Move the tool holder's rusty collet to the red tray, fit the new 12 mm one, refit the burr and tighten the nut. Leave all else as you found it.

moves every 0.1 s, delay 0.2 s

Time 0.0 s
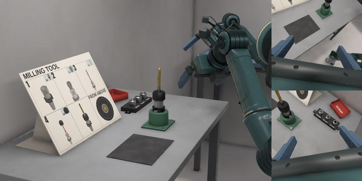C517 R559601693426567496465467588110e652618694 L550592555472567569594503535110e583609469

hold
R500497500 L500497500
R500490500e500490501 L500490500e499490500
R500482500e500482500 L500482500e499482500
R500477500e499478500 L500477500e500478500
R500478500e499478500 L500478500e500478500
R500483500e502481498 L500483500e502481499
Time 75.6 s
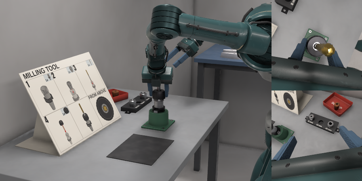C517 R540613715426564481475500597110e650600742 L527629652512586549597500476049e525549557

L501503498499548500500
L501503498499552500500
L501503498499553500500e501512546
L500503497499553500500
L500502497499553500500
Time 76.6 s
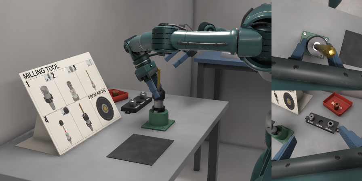C517 R540613715426565481475500597110e650600742 L527629651545587479456501410049e527566593

L499501500499510501500
hold
hold
hold
hold
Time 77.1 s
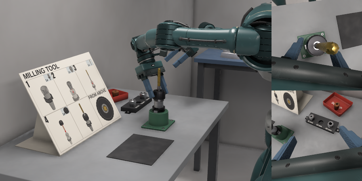C517 R540613715426565481475500597110e650600742 L527630650534587463427500432068e530565601

L501500500500495500500
L501501500500484500500
L501501500501469500500
L500501501501455500500
L500500502501447500500
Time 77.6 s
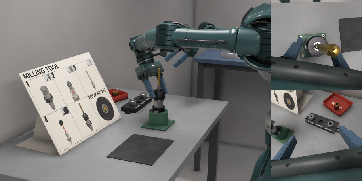C517 R540613715426564481475500597110e650600742 L527630650539587469439500421068e530565599

L500500503500444500500e487495450
L500500503500443500500
L500500502501444500500
L499499502501444500500
L498499501501445500500e501481461
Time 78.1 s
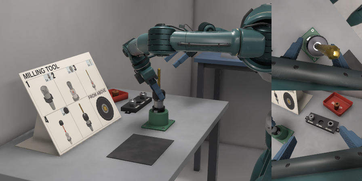C517 R540613715426565481475500597110e650600742 L527630652547587515531500405068e523564576

L498499502501450500500
L499499502501458500500e504470488
L499500501501464499500
L498499501500467500500e507462509
L498499501500470500500
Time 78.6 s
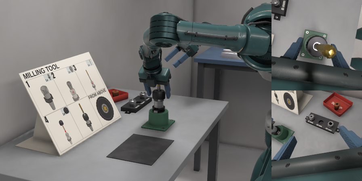C517 R540613715426564481475500597110e650600742 L527630652517587547594501465068e524554558

L498499501500473500500
L499500500500475499500e505481514
L500500499500476499500e499502502
L499500499500472500500e495514497
L497500500500467500500
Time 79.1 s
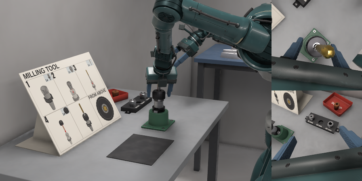C517 R540613715426564481475500597110e650600742 L526630652493587549599500514068e528537565

L497499501501462500500
L498500500501457501500e497511524
L498500499500450501500
L499500498500445500500e503508545
L499500498501443500500
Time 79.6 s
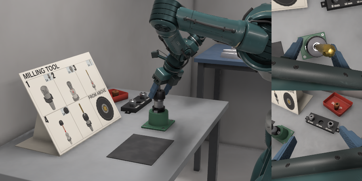C517 R540613715426565481475500597110e650600742 L525630652463586534568500573068e525544569

L499499497501443501500e509510546
L500500497500444500500
L501500497500444500500
L502500497500444500500
L502500498500450501500
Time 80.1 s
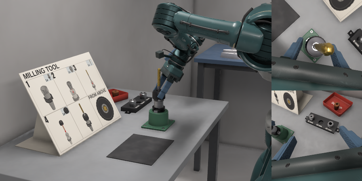C517 R540613715426565481475500597110e650600742 L525630651452587486472500596068e528550592

L501500499500462501500
L501500499500476500470
hold
L500501500501498500500
hold
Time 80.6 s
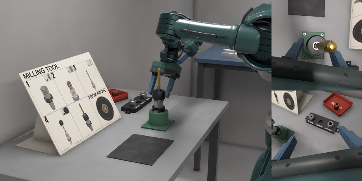C517 R540613715426565481475500597110e650600742 L526630650473586458416500555060e532557602

hold
hold
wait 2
L499500500500511500500
L498500501500523500500
L498500501500536500500e496485488
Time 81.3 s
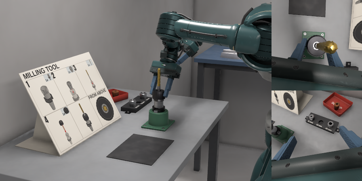C517 R540613715426565481475500597110e650600742 L526630650473587458416500555050e532558602

L498500502500546500500
L498501502500550500500
L498501503500551500500
L498501503499552500500
L499501503499552500500e493488463
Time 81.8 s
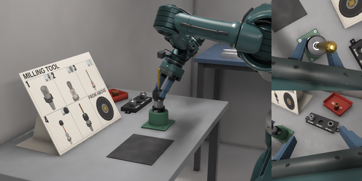C517 R540613715426564481475500597110e650600742 L525630651452587485470500595050e529551594

L499501503499552500500
L500501502499551500500e496491458
L500502502499550500500
L501502501499548500500e502489470
L501502501499540500500
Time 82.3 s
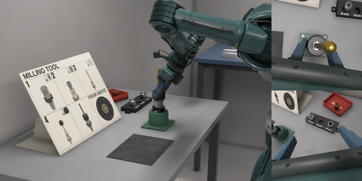C517 R540613715426564481475500597110e650600742 L526630652460586531560499580050e525545573

L500502501499531500500e506482497
L500502500499526500500
L500501500498524501500e502494500
L500501501499524501500e496513490
L500502501499525500500e492531482
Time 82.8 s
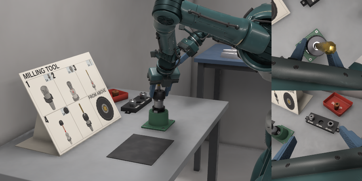C517 R540613715426565481475500597110e650600742 L526630652489586550597499523050e527538564

L501502500499526500500
L501502500500526501500
L501503500499530501500
L501503499499537501500
L501503499499542500500
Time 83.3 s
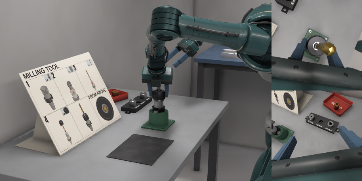C517 R540613715426565481475500597110e650600742 L527629652512586549597500477050e525550557

L502503499499547500500
L502503498499550501500
L502503498499552500500
L501503498499552500500e504508550
L501503497499552500500
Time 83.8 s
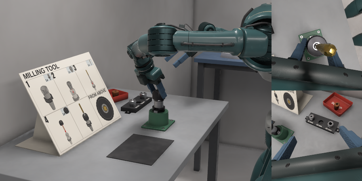C517 R540613715426565481475500597110e650600742 L527629652543587527553500415050e523563566

L501502497499552500500
L500502497499552500500
L500502497499549500500
L500502498499540500500
L500501498499528500519
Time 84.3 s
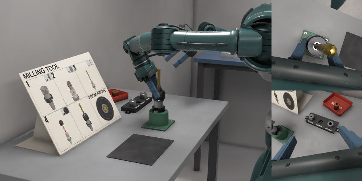C517 R540613715426565481475500597110e650600742 L527629651546587481462501408050e527566591

L500501499499514500500
hold
L500500500
L500500500500500501500
hold
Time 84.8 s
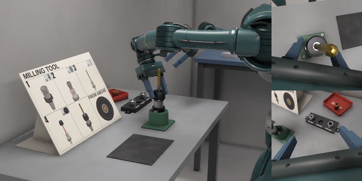C517 R540613715426565481475500597110e650600742 L527630650534586463427501432069e530566600

L500500500500497500500
L500500500500487500500e497497494
L501500500500474500500
L501500501500459500500
L501501502501449500500
